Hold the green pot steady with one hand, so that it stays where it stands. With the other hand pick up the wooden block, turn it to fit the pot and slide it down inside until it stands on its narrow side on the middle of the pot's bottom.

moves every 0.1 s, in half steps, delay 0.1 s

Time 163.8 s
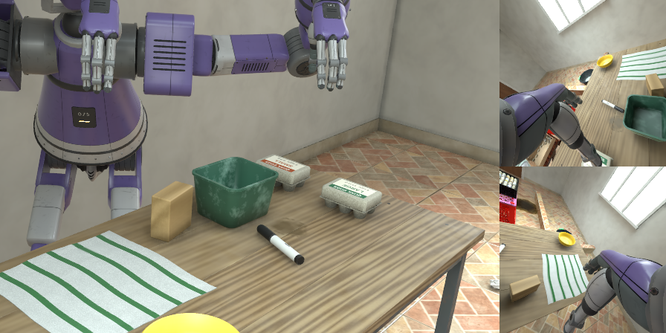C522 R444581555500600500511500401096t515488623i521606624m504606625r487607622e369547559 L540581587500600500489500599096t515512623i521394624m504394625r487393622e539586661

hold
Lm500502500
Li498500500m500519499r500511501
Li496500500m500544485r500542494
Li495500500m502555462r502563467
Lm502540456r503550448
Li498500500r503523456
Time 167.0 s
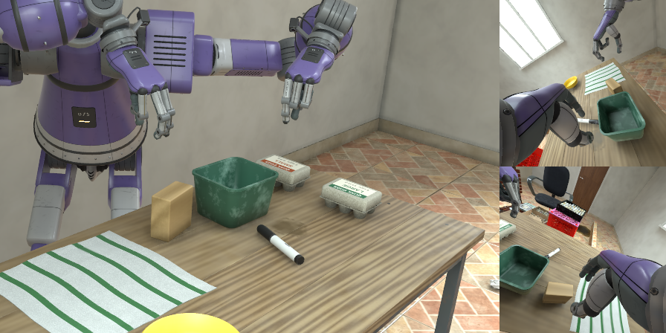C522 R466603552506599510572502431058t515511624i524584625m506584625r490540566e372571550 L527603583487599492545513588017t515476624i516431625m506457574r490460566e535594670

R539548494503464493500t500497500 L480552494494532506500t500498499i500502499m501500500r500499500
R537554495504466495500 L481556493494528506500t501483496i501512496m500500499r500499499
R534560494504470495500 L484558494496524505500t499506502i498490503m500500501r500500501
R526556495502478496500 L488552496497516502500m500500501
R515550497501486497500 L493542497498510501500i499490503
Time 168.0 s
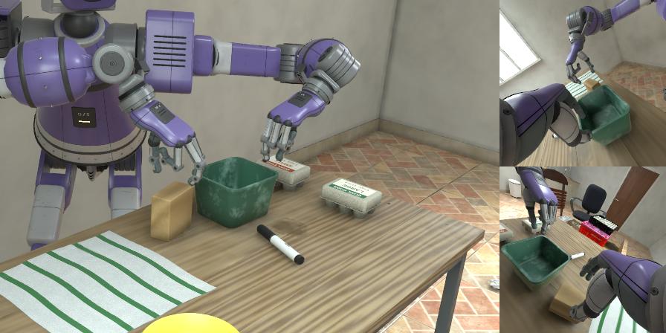C522 R476622551507599515590500457062t515509624i524585625m506585625r490540566e376588548 L522622581481598492565519574014t515474624i515433625m506457574r490460566e534596671

R499512498 L500508500
R500528500502500499500 L498522501
R500540500 L498532501
R498544501 L501538502e497496509
R498540501 L501534502
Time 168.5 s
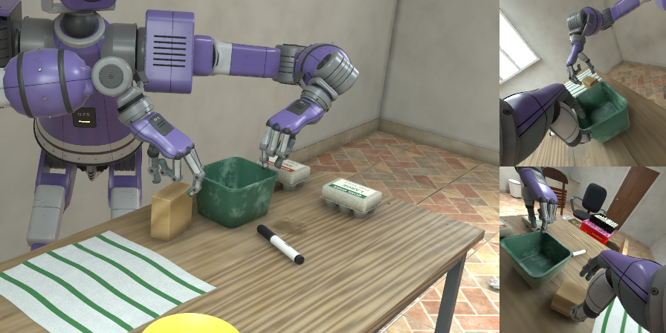C522 R476629551508598516590500457062t515509624i524585625m506585625r490540566e375592548 L521628582481598492565519574014t515474624i515433625m506457574r490460566e534597672

R498534501 L498526501
R500518500 L500516500
R501508502
hold
R500500500
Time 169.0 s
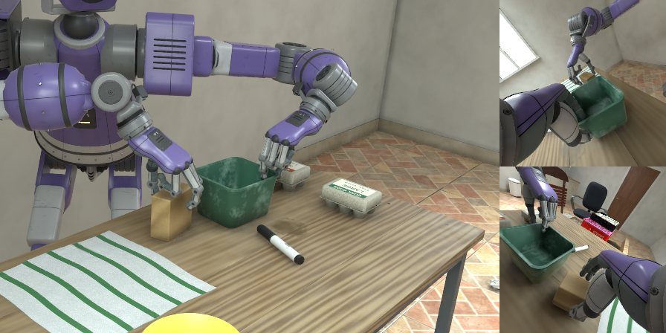C522 R476634551508598516590500457062t515509624i524585625m506585625r490540566e375595548 L522631582481598492565519574014t515474624i515433625m506457574r490460566e533597672

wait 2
Rt500504500i500497500m500497500 Lt501497500i500503500
Rt500505500i500495500m500495500 Lt500496500i500505500
Rt500505500i500495500m500495500 Li500505500
Rt500504500i500495500m500495500 Lt500497501i500505500
Rt500504500i500495500m500495500 Lt500497500i500505500
Rt500504500i500495500m500495500 Lt500496500i500506500
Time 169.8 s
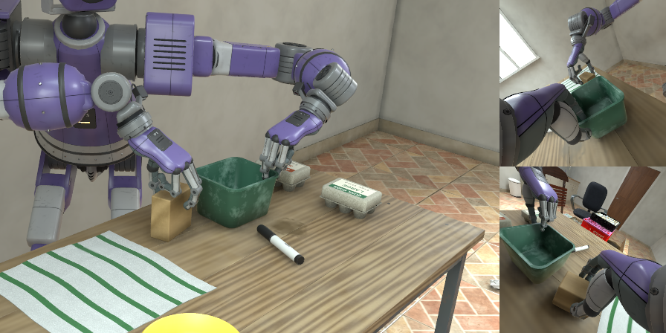C522 R476634551508598516590500457050t515514624i524579625m506579625r490540566e375595548 L522631582481598492565519574007t515470624i515439626m506457574r490460566e533597672

Rt500504500i500495500m500495500 Lt500495500i501506500
Rt500504500i500495500m500495500 Lt500496500i501506500
Rt500504500i500495500m500495500 Lt500496500i501506500
Rt500504500i500495500m500495500 Lt500495500
Rt500501500i500499500m500499500 Li500501499
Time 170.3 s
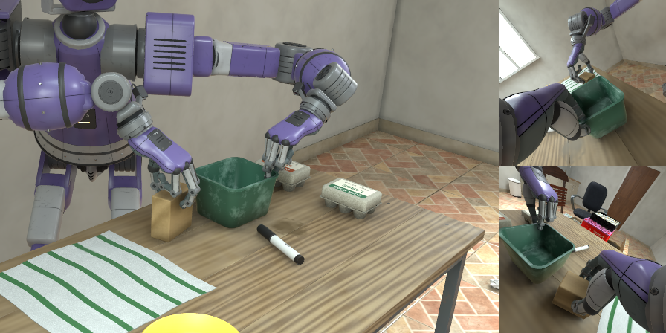C522 R476634551508598516590500457038t515519625i524572626m506572626r490540566e375595548 L521631582481598492565519574000t515464624i517447626m506457574r490460566e533597672

Rt501511498i500495499m500495498r500500499 Lt500499499i500503499
Rt502522495i499491498m500491497r500500497 Lt501490496i502513495m500500498r500500499
Rt502527493i499488497m500488496 Lt502481492i504522491m500500497r500500497
R500496500r500500497 Lt503475489i505526487m500500497
R500478500t502526492i498486496m500486495r500500497 L500502500i505524488m500500497r500500497
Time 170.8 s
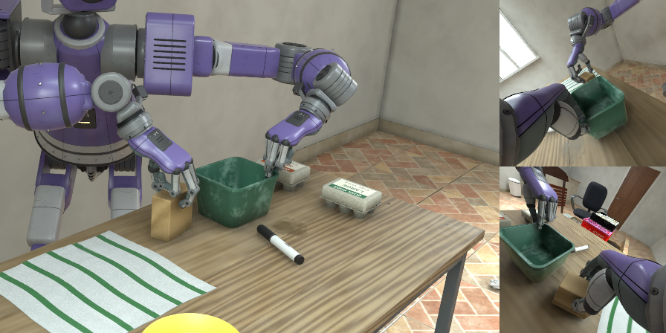C522 R475634551508598516590500457035t515521624i524571625m506571625r490540563e375595548 L522631582481598492565519574000t515462624i517449625m506456572r490460564e533597672

R500454500 L500504500m500500497r500500497
R501430502t502526493r500500497 L501504502i505524488m500500497
R505414504 L501504502m500500497r500500497
R514404510500504500500r500501497 L500504500500502500500
R526402521498508501500 Lm500500497r500499497
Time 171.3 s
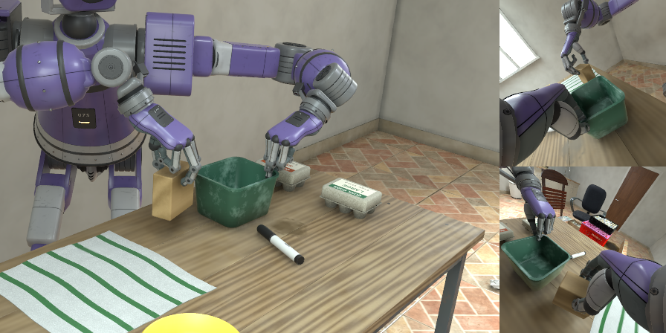C522 R476618552508598516590500457035t515521624i523570625m507570625r490540559e377585548 L522632582481598492565519574000t515461624i517449625m507456567r490460559e533597672

R546418542498514501500
R565440556500518500500t503527493i499487497r500501499e567422526 L501504502m500500497
R577468564500520500500e571408540 Lm500499498r500499499e498502504
R579488568499522498500e574404552
R573504562500522500500r500501499e572434553
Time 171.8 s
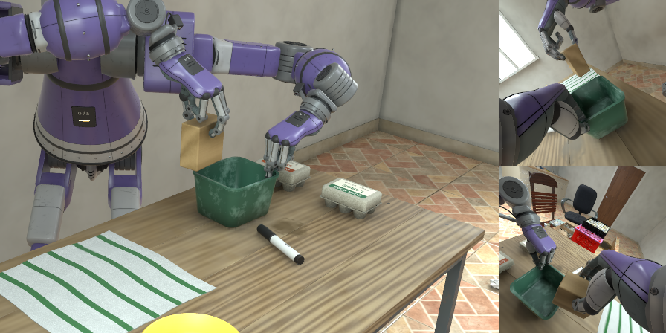C522 R491602565509599514583500444035t515521624i524570625m507570625r490542557e395563557 L522632582481598491565519573000t515461624i517449625m507456564r490458557e533597672

R561510551500520500500e565464546 L500504500500500500500t503477490m500499499r500499499
R541522533499512498500e546492527
R526528521499506498500
R511518510
R504506502502502499500
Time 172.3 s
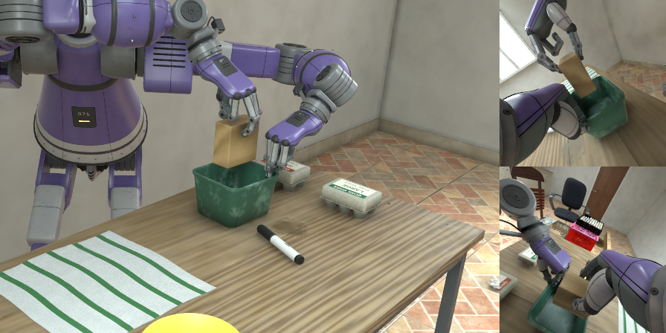C522 R504607575511599513575500434035t515521624i524570625m507570625r490543556e406559564 L522632582481598491565519573000t515461624i517449625m507455563r490457556e533597672

hold
R499500498500500500500
hold
hold
R500512500
R501534502500504500500
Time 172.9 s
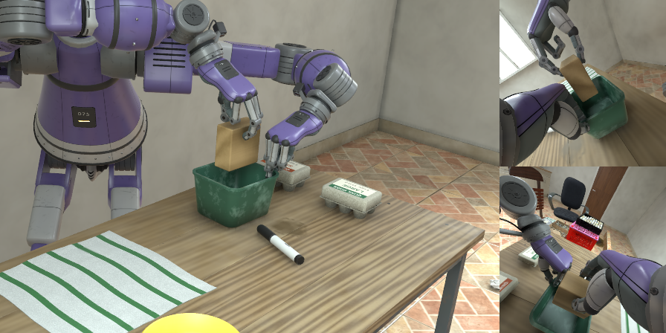C522 R504607575512598513575500434035t515521624i524570625m507570625r490543556e406560564 L522632582481598491565519573000t515461624i517449625m507455563r490457556e533597672

R501554502
R501566502
R500566500
R500562500e503548486
R499554498e505560485 Le500500500
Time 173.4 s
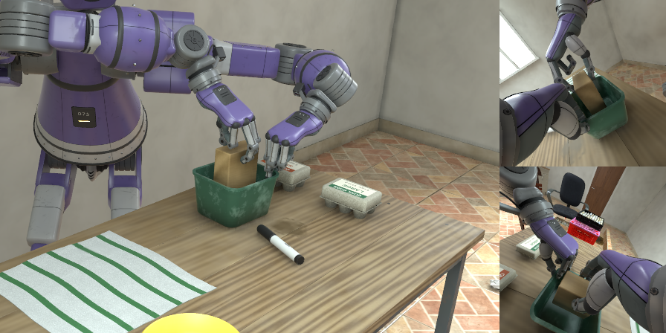C522 R504623575512598513574500432035t515521624i524570625m507570625r490543556e408568561 L522632582481598491565519573000t515461624i517449625m507455563r490457556e533597672

R500544500e504560488
R500534500e505548492
R500524500e501536494
R499516498
hold
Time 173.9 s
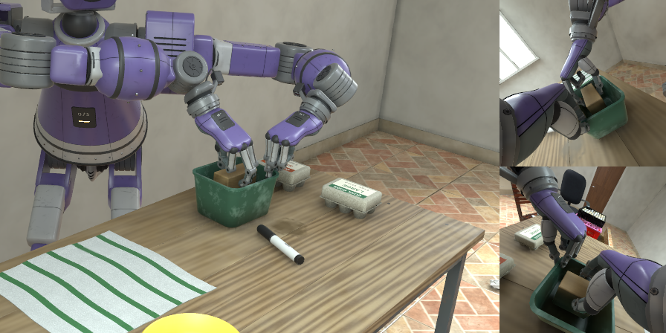C522 R503633576512598513574500433035t515521624i524570625m507570625r490543556e408580559 L522632582481598491565519573000t515461624i517449625m507455563r490457556e533597672

hold
Rt503526493m499487496
R500500500t502513498i499494499m499494499
Rt499500500i500501500m501500500
Rt500499500m500501500
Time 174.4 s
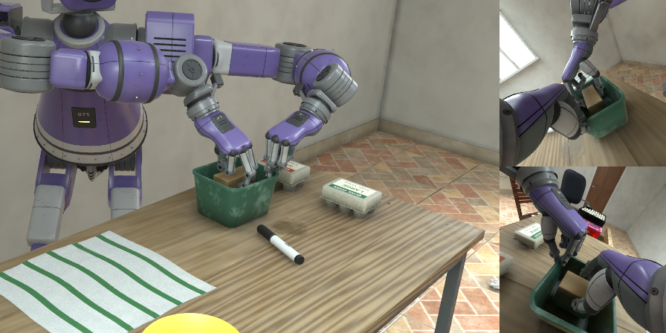C522 R503633575512598513574500432036t516520625i524571626m507571626r490543556e408580559 L522632582481598491565519573000t515461624i517449625m507455563r490457556e533597672

Rt500499500i500502500m500502500
Rt500498500i500502500m500502500
Rt500497500i500503500m500503500
Rt500494500i500507500m500507500r500498504
Rt500496500r500499505
Rr500499506
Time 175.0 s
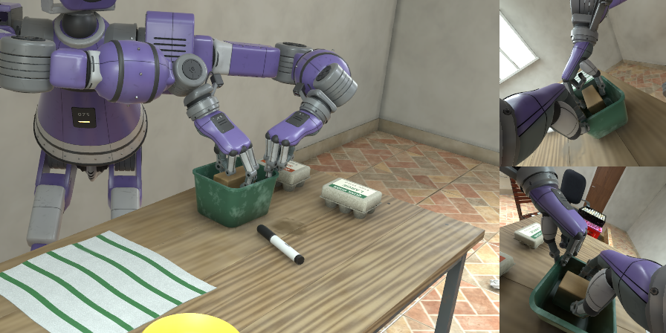C522 R503633575512598513574500432050t516514625i524578626m507579626r490541559e408580559 L522632582481598491565519573000t515461624i517449625m507455563r490457556e533597672

Rr500499506
hold
Rr500499503
R500490500
R499472503t499501500
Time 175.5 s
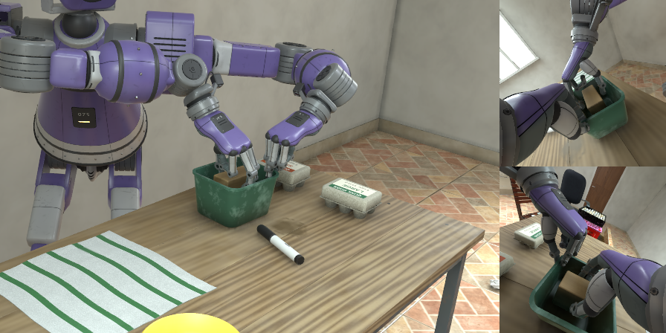C522 R503632575512598513574500432052t516513625i524580626m507580626r490540565e408579559 L522632582481598491565519573000t515461624i517449625m507455563r490457556e533597672

R497450502
R492436498
R467434490e468446495
R436442482e436442482
R417458475e419462474
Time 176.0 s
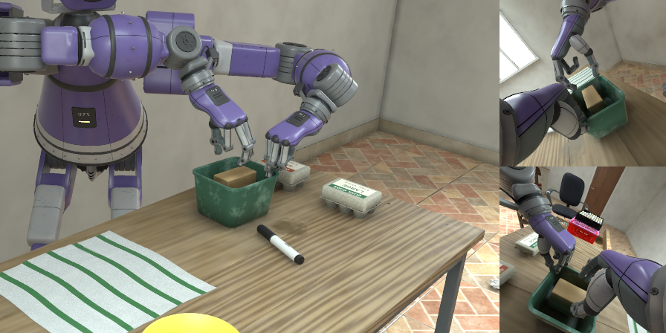C522 R496617574512599512574499432051t515514625i524580626m507580626r490540566e401568558 L522632582481598491565519573000t515461624i517449625m507455563r490457556e533596672

R413472473e414476474
R425482477e425488479
R440486481e441496486
R462492489
R482496495
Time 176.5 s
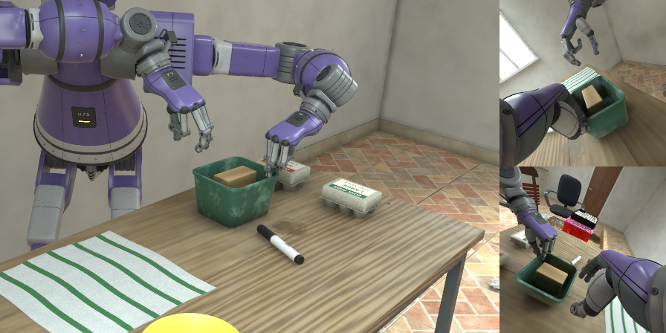C522 R478612568512598513574499432051t515514625i524580626m507580626r490540566e383565553 L522632582481598491565519573000t515461624i517449625m507455563r490457556e533597672

R497500499
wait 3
Lt502484494i504518492
Lt500495498i501505498
Lt500501500i500499500
Lt500501500i500499500
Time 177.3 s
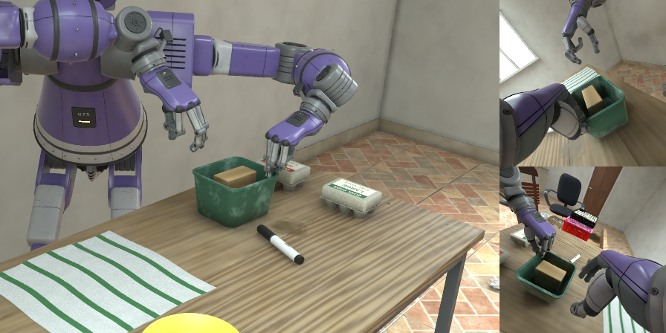C522 R478612568512598513574500432051t515514625i524580626m507580626r490540566e382565552 L522632582481598491565519573000t515462624i517448626m507455563r490457556e533597672

Lt500502500i500499500
Lt500502500i500498500
Lt500507500i499492499m500500502r500501502
Li499489499m500502504r500501505
Lt500504501i499492500m500502508r500502507
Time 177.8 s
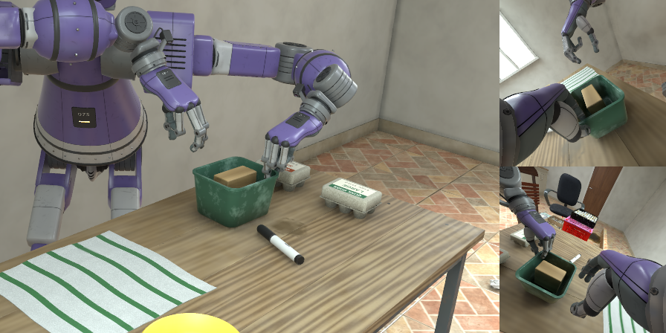C522 R478612568512598513574500432051t515514625i524580626m507580626r490540566e382565553 L522632582481598492565519573005t515468624i516441625m507455565r490458558e533597672

Lm500501504r500502506
L500496500m500500502r500501505
L500484500i500501500m500500502
L500470500r500500502
L499454503
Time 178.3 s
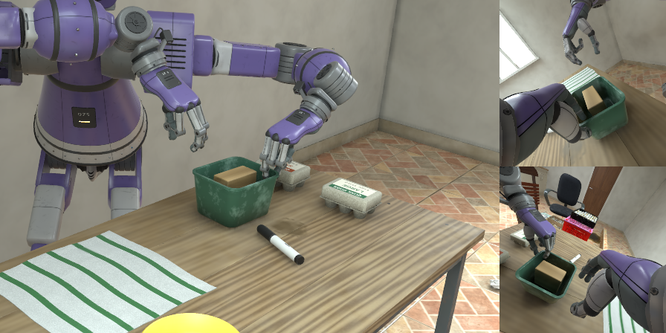C522 R478612568512598513574500432051t515514625i524580626m507580626r490540566e382565553 L522629582481598492565519573008t515469625i516437625m507457570r490460565e533596672

L498442511m500500502
L493444533m500500502
L488450555m500500502
L485462565m499500502e473508543
L486472564e469506548
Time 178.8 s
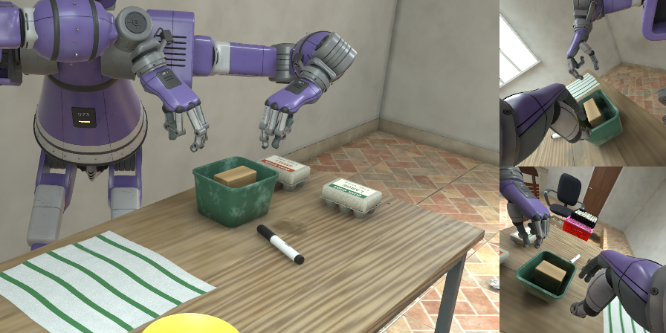C522 R478612568512598513574500433051t515514625i524580626m507580626r490540566e382565553 L519615592481598491565519573007t515469625i516437625m507457573r490460566e530598678

L489480553
L492486539
L495492522
hold
hold
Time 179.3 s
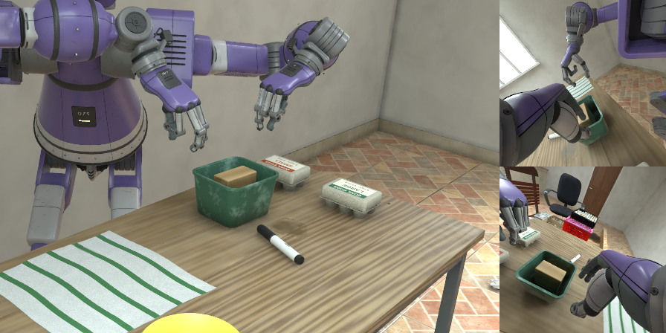C522 R478612568512598513574500432051t515514625i524580626m507580626r490540566e382565553 L517612601481598491565519573007t515469625i516437625m506457574r490460566e525600684

hold
hold
hold
hold
hold
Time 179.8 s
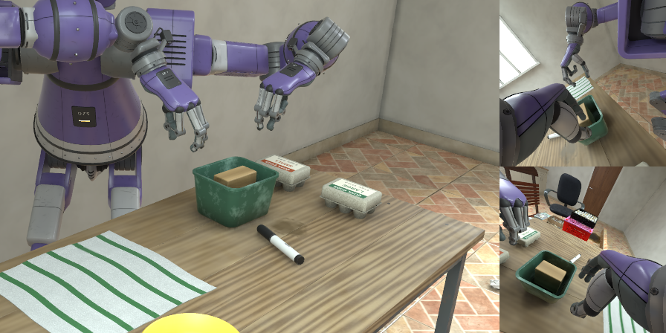C522 R478612568512598513574500432051t515514625i524580626m507580626r490540566e382565553 L517612601481598492565519573007t515469625i516437625m506457574r490460566e525600684

hold
hold
hold
hold
hold
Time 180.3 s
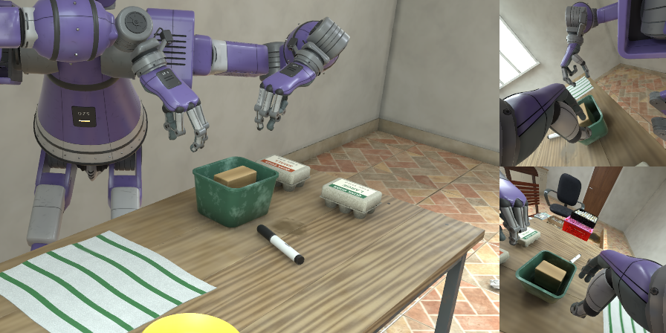C522 R478612568512598513574500432051t515514625i524580626m507580626r490540566e382565553 L517612601481598492565519573007t515469625i516437625m506457574r490460566e525600684

done
